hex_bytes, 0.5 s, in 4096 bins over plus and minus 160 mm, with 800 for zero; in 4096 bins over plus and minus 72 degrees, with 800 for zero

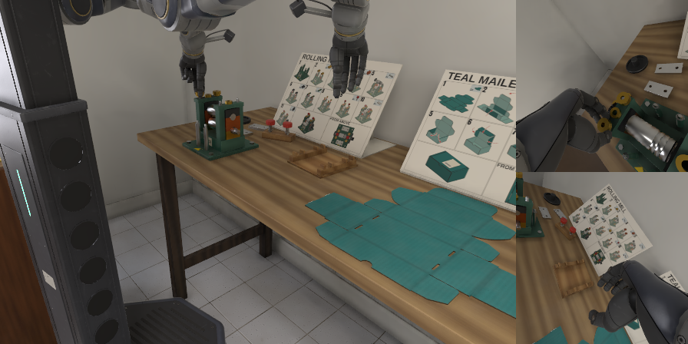R 184 164 832, 0 100 0, 27 0 96, 44, tips 15 17 124, 22 76 126, 4 76 126, -13 76 121, -27 78 109. L -182 236 1141, 0 100 0, 22 0 -97, 17, tips 15 -32 124, 24 -63 125, 6 -64 124, -10 -43 56, -22 -42 51. Base. Camera 411, 0 41 91, 100 0 0

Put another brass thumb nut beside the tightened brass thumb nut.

8008008008008008008BD8008008008008008008008008008008008008008008008037FF8048047FC92AF9A80080E800800800800800800800800800800800800800800800800
